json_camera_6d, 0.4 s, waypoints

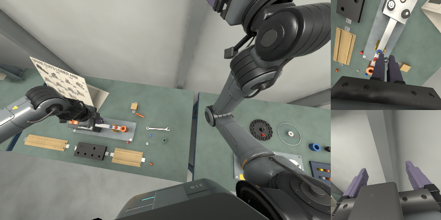R 154 -301 266, -21 -88 44, 98 -20 7, 94. L -371 61 621, 0 31 95, -9 -95 31, 12. Base. Camera 827, 0 -31 -95
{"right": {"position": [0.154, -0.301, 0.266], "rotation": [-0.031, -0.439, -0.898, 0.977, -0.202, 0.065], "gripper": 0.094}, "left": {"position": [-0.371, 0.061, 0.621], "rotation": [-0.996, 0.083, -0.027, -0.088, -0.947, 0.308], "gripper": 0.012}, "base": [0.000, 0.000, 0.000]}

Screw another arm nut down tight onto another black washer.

{"right": {"position": [0.155, -0.302, 0.265], "rotation": [-0.031, -0.439, -0.898, 0.977, -0.202, 0.065], "gripper": 0.094}, "left": {"position": [-0.419, 0.066, 0.624], "rotation": [-0.693, 0.686, -0.222, -0.721, -0.660, 0.214], "gripper": 0.000}, "base": [0.000, 0.000, 0.000]}
